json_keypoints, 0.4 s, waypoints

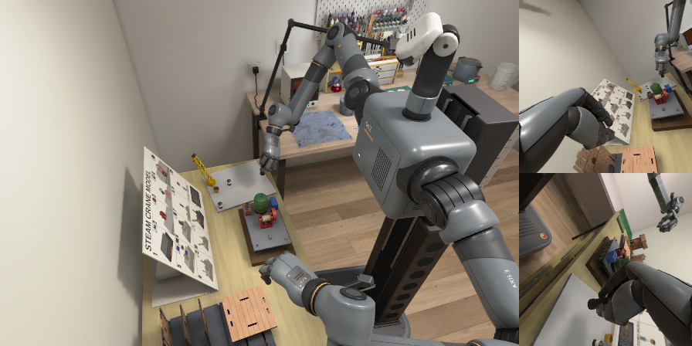R 389 -321 110, 47 1 -88, -3 100 0, 9, tips 16 33 123, 25 58 125, 6 59 124, -13 40 63. L 436 263 296, 20 -36 -91, -54 74 -41, 4, tips 17 -36 124, 24 -57 124, 6 -56 125, -13 -57 121. Base. Camera 525 620 948, -9 -73 -68, -99 13 -1
{"right": {"points": [331.9, -322.5, 215.2, 389.2, -336.1, 109.6, 388.4, -306.8, 109.5], "thumb": [16.5, 32.9, 123.2], "index": [24.5, 58.3, 125.0], "middle": [5.6, 59.1, 124.3], "ring": [-13.2, 40.5, 62.7]}, "left": {"points": [412.2, 306.3, 405.8, 429.8, 271.8, 291.6, 442.5, 254.4, 301.3], "thumb": [17.0, -36.3, 123.7], "index": [24.4, -56.5, 124.4], "middle": [5.6, -56.5, 124.9], "ring": [-13.5, -57.2, 121.0]}, "base": [0.0, 0.0, 0.000]}

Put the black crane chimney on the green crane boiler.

{"right": {"points": [375.9, -279.4, 284.4, 430.1, -285.3, 177.1, 429.0, -265.3, 177.3], "thumb": [18.5, 50.9, 117.1], "index": [23.5, 47.8, 121.1], "middle": [5.6, 51.4, 120.6], "ring": [-13.2, 41.0, 58.4]}, "left": {"points": [412.5, 306.3, 405.8, 429.9, 271.9, 291.5, 442.8, 254.3, 301.3], "thumb": [17.0, -36.1, 123.0], "middle": [5.6, -57.1, 124.7], "ring": [-14.0, -57.9, 121.0]}}
